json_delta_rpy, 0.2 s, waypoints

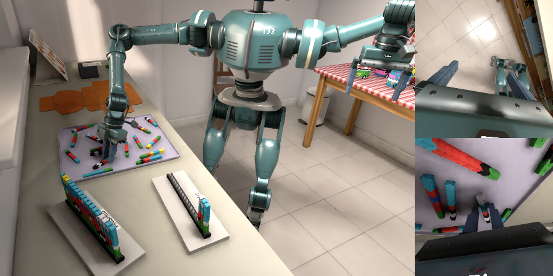R 487 -421 23, 33 -10 -94, 29 96 0, 24. L 348 391 361, 0 0 -100, 0 -100 0, 110. Base. Camera 1187 164 628, -82 -24 -51, -31 95 4

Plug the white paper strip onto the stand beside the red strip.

{"right": {"position": {"x": 0.7, "y": -0.5, "z": -1.5}, "rotation": {"roll": -0.2, "pitch": -0.1, "yaw": 0.5}}, "left": {"position": {"x": -0.1, "y": 0.1, "z": -0.6}}, "base": {"forward": -0.2, "left": 0.1, "turn_left": 0.0}}
